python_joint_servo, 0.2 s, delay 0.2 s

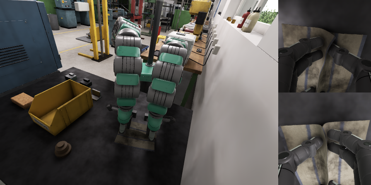R joints 21 18 -18 10 20 27 -162, 743 -161 17, -1 -1 -100, -98 20 1, 6, tips 0 -11 146, 12 12 146, -12 12 146. L joints -28 23 5 4 -4 31 -169, 766 -41 17, -1 0 -100, 99 -11 -1, 4, tips 0 12 145, 12 -10 146, -12 -9 146. Camera 1111 -136 512, -80 5 -59, -2 99 10
right.servo_j([0.360, 0.314, -0.310, 0.174, 0.349, 0.477, -2.829])
right.gripper.move(0.006)
right.move_thumb(0.000, -0.011, 0.146)
right.move_index(0.012, 0.012, 0.146)
right.move_middle(-0.012, 0.012, 0.146)
left.servo_j([-0.483, 0.400, 0.095, 0.074, -0.066, 0.548, -2.946])
left.gripper.move(0.004)
left.move_thumb(0.000, 0.012, 0.145)
left.move_index(0.012, -0.010, 0.146)
left.move_middle(-0.012, -0.009, 0.146)

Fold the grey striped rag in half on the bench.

right.servo_j([0.361, 0.315, -0.311, 0.175, 0.348, 0.475, -2.829])
right.gripper.move(0.000)
right.move_thumb(0.000, -0.003, 0.146)
right.move_index(0.012, 0.005, 0.146)
right.move_middle(-0.012, 0.006, 0.146)
left.servo_j([-0.483, 0.401, 0.095, 0.075, -0.066, 0.547, -2.947])
left.gripper.move(0.000)
left.move_thumb(0.000, 0.005, 0.145)
left.move_index(0.012, -0.002, 0.147)
left.move_middle(-0.012, -0.001, 0.147)
